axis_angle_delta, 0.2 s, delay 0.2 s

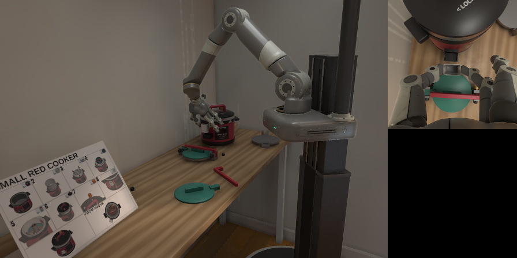R 386 -455 164, -27 -39 -88, -82 57 0, 35, tips 0 -31 176, 30 95 176, 0 27 178, -30 95 177. Base. Camera 553 1142 607, -6 -96 -28, -100 8 -5

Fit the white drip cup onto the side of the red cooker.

position: -1.6 -2.4 -1.1; rotation: -0.99 0.03 -0.10 9.9; gripper: 2.0; thumb: 0.0 0.8 -0.2; index: 0.0 0.0 0.0; middle: 0.0 -1.2 -0.4; ring: 0.0 0.0 0.0
base: 0.0 0.0 0.0
